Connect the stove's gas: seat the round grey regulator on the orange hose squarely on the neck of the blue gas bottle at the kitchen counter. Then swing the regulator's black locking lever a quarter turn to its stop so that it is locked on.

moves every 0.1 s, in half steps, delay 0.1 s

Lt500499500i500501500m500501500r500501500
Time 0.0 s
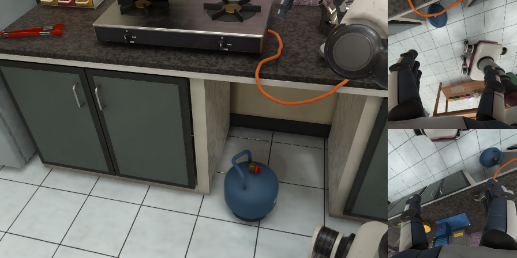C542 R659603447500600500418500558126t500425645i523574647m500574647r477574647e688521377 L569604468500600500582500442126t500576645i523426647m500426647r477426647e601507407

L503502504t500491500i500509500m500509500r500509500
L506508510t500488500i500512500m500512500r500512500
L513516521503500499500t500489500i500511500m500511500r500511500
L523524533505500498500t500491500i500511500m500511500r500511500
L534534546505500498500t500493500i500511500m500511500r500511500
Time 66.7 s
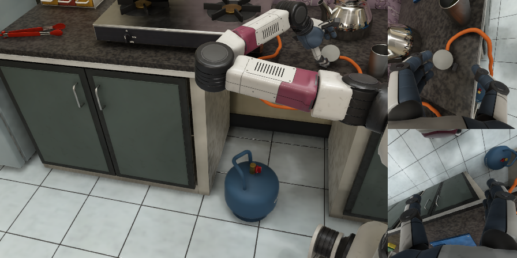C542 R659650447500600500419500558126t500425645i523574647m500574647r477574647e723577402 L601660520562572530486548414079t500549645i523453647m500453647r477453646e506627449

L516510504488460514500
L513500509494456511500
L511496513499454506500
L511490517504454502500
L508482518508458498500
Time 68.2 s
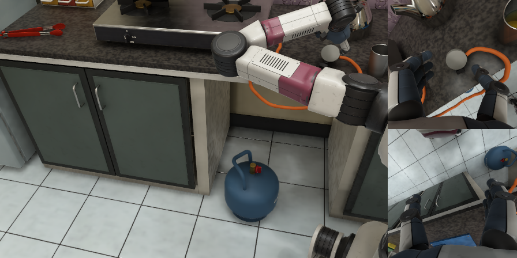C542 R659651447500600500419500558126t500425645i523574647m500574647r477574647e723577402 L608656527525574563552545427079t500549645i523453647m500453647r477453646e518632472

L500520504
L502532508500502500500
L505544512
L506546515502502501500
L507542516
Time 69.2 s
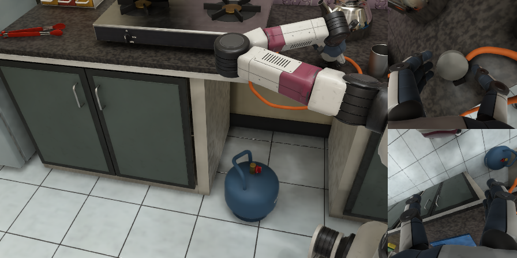C542 R659651447500600500419500558126t500425645i523574647m500574647r477574647e723577402 L610673534525574563550545426079t500549645i523453647m500453647r477453646e520634474

hold
hold
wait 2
L500500500500502500500t500496500i500504500m500504500r500505500
L499498497i500505500m500505500r500506500
Lt500496500i500505500m500505500
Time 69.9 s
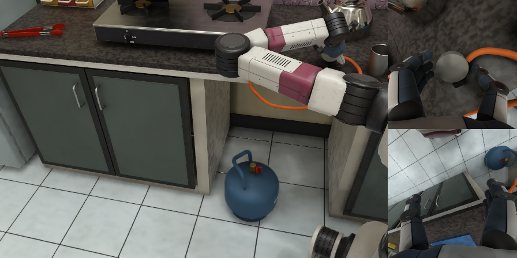C542 R659651447500600500419500558126t500425645i523574647m500574647r477574647e723577402 L610673534526574562550545426074t500547645i523456647m500455647r477456646e520634473

L500498500501500503500t500497500i500505500m500505500r500505500
Lt500497500i500505500m500505500r500505500
L500500500500500500500t500496500i500505500m500505500r500505500
Lt500495500i500505500m500505500r500505500
Lt500495500i500505500m500505500r500505500
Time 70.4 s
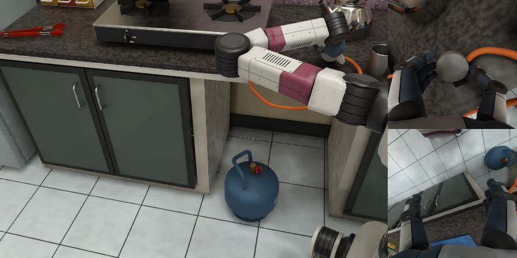C542 R659651447500600500419500558126t500425645i523574647m500574647r477574647e723577402 L610673534525574563549546426065t500543645i523462647m500461647r477462646e520634474

Lt500495500i500505500m500501500r500505500
Lt500499500i500505500m500499500r500505500
Lt500501500i500505500r500505500
Lt500501500i500505500r500505500
Li500505500r500505500
Li500505500r500499500
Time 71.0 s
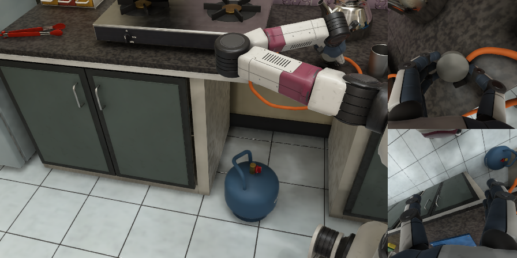C542 R659651447500600500419500558126t500425645i523574647m500574647r477574647e723577402 L610673534525574563549546426062t500541645i523469647m500461647r477469646e520634474

Li500501500r500499500
Lt500490499i500503499m500505499r500504499
Lt500478496i500509498m500511499r500511498
Lt500468492i500515496m500516498r500516497
Lt500471492i500515496m500515498
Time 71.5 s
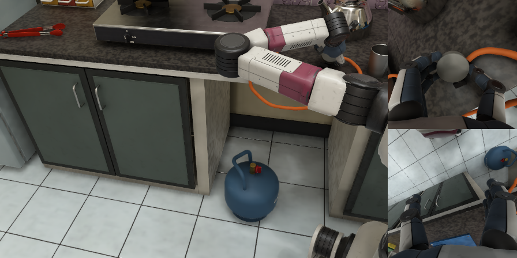C542 R659651447500600500419500558126t500425645i523574647m500574647r477574647e723577402 L610673534525574563549546426058t500539645i523471647m500463646r477471646e520634474

L502500501t500470491i500518495m500517497r500517496
hold
hold
L497490501499504502500t500471492
L496478498495510504500
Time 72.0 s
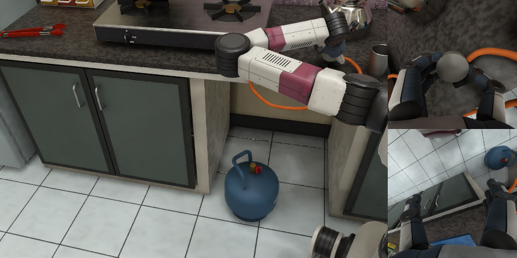C542 R659651447500600500419500558126t500425645i523574647m500574647r477574647e723577402 L610673534525574562549546426057t500538644i523472647m500463646r477471647e520634474

L494460494492518507500
L490446490490524510500
L485440485486530513500
L483446481485532515500
L480458478485532515500
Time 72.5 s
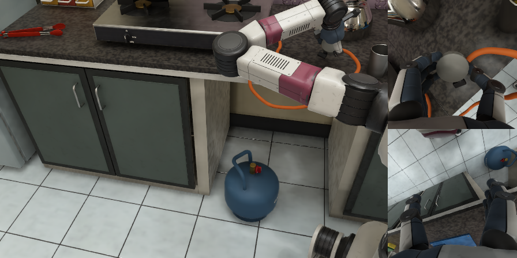C542 R659651447500600500419500558126t500425645i523574647m500574647r477574647e723577402 L607660531530583548526541413057t500538645i523472646m500463646r477471647e519632473

L478468474485532515500
L475478470485534515500
L473488467485534515500
L469498465485532515500
L468504462485532515500
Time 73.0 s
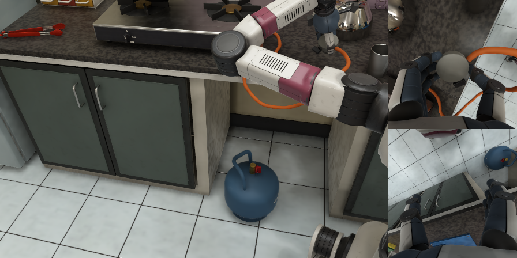C542 R659651447500600500419500558126t500425645i523574647m500574647r477574647e723577402 L601655523531591529497531405057t500538645i523472646m500463646r477471647e518632472

L468508459484534516500
L468510459484534516500
L466512458484532516500
L466514458485532515500
L466514458485534515500
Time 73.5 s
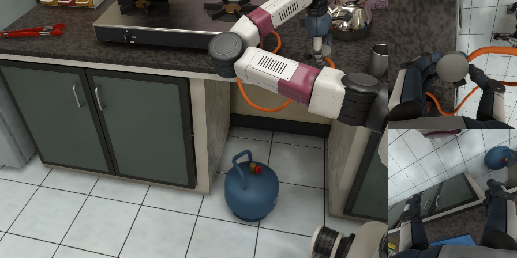C542 R659651447500600500419500558126t500425645i523574647m500574647r477574647e723577402 L592658510524597505463514408057t500538645i523472646m500463646r477471647e516631468

L468514459484534516500
L469514458486534517500
L467514457486534517500
L468512459485534515500
L470512463485532515500
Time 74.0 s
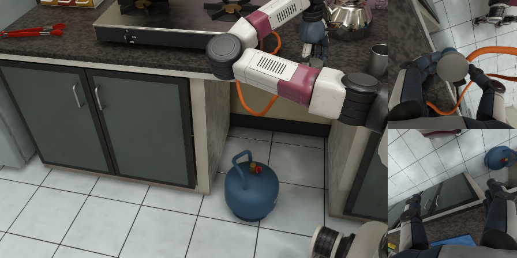C542 R659651447500600500419500558126t500425645i523574647m500574647r477574647e723577402 L584661500511599489439498421057t500538645i523472646m500463646r477471647e515631466

L477510471489524512500
L485508482495516509500
L493504492497508505500
L496502498
hold
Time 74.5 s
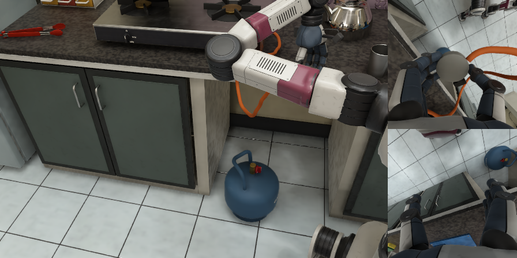C542 R659651447500600500419500558126t500425645i523574647m500574647r477574647e723577402 L580663494503598480429488431057t500538645i523472646m500463646r477471647e514631465

L499500502
L499500502501504503500
L497508501501508503500
L497520501503514504500
L494538499503522504500
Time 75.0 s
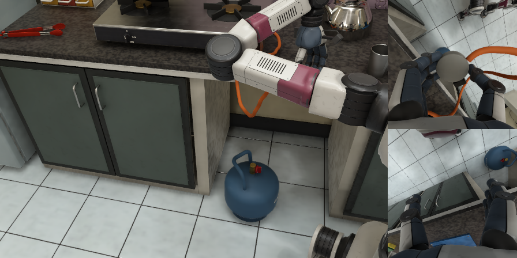C542 R659651447500600500419500558126t500425645i523574647m500574647r477574647e723577402 L580664494501598480427488433057t500538645i523472646m500463646r477471647e514631466

L492554498502530505500
L490562497503536506500
L490566497503540506500
L489566496503540506500
L489566496503540506500
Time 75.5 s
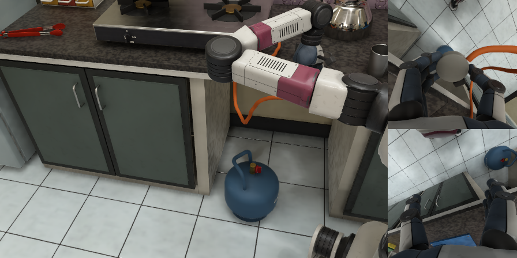C542 R659651447500600500419500558126t500425645i523574647m500574647r477574647e723577402 L577680493492598483412485456057t500538645i523472646m500463646r477471647e513631464

L491566495503542506500
L490566497503542506500
L489566499503542506500e503496504
L487566499503540506500e503496504
L487568499503542506500e503500506
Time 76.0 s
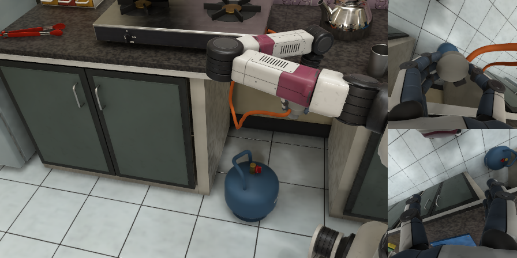C542 R659651447500600500419500558126t500425645i523574647m500574647r477574647e723578402 L574698492482598489403481488057t500538645i523471646m500463646r477471647e513631464

L486568504503542504500
L484568505503542504500
L483572506503542504500
L483572511503544504500
L479570513501544503500
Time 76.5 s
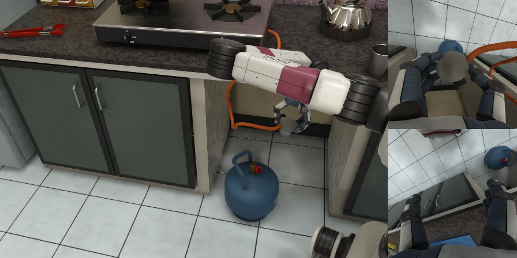C542 R659651447500600500419500558126t500425645i523574647m500574647r477574647e723577402 L570717492477597497405478521057t500538645i523471646m500463646r477471647e514632466

L477572517502542501500
L475576520502542501500
L474576522500544500500
L470576525498544499500
L468576528498542499500
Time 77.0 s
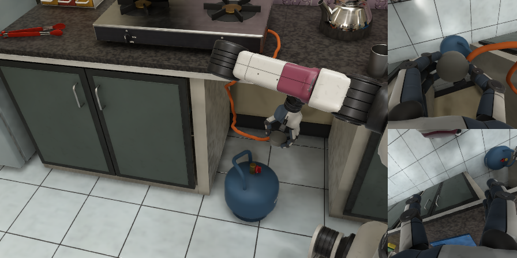C542 R659651447500600500419500558126t500425645i523574647m500574647r477574647e723577402 L564738497479598504417480553057t500538645i523472646m500463646r477471647e516635469

L467576532498540499500i500517496r500517495
L465578535497540496500
L463580539497542496500
L463578539497540496500
L462578541497540496500
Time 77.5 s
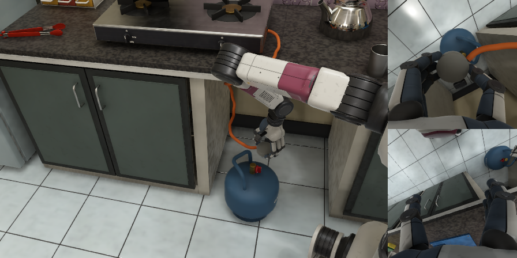C542 R659651447500600500419500558126t500425645i523574647m500574647r477574647e723577402 L555760506487599506439487579057t500538645i523472647m500464646r477472646e519641473

L462578541495540497500
L463578542495540497500
L475574550495540502500e542562528
L487570557494538506500
L503558561495534509500
